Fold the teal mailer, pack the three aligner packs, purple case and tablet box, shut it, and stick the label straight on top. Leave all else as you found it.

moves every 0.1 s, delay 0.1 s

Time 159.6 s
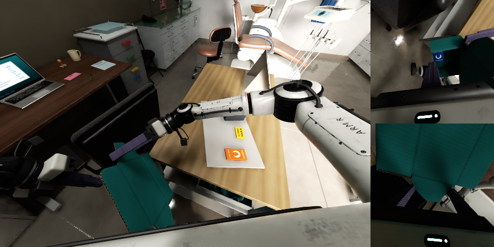C550 R445599297416528453506419441109e567549308 L427620279541590512581458541000e365536207 E493550

L511520502
L509518503
L506513502
L503508501
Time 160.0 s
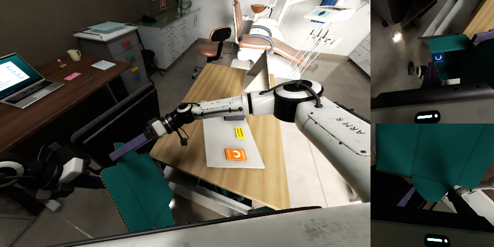C550 R445599297416528453506419441109e567550308 L432629279542590511580458543000e364539214 E493550

L501504501
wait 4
L500500500500500500540
hold
hold
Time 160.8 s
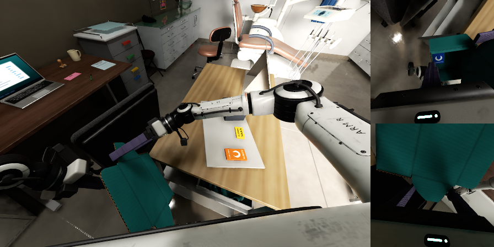C550 R445599297416528453506419441109e567550308 L432630280542590511580458543000e364539216 E493550

hold
hold
hold
hold
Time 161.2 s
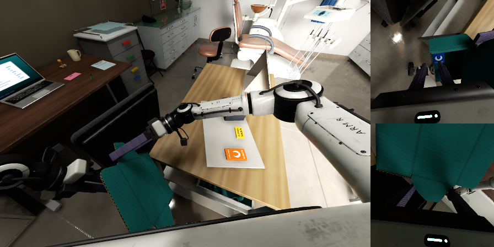C550 R445599297416528453506419441109e567550308 L432630279542590511580458543039e364539216 E493550

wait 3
L501503501501500499500
L502507502502501498500
L504511502502501498500
L506513502
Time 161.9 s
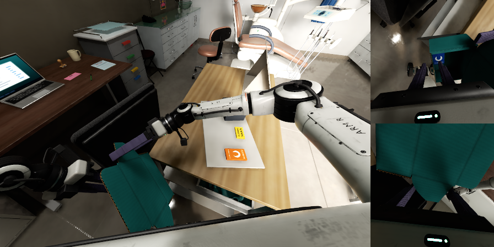C550 R445599297416528453506419441109e567550308 L432631280543589512580456542040e364540216 E493550

L507515502501500499500
L507515503
L507515502
L507515502
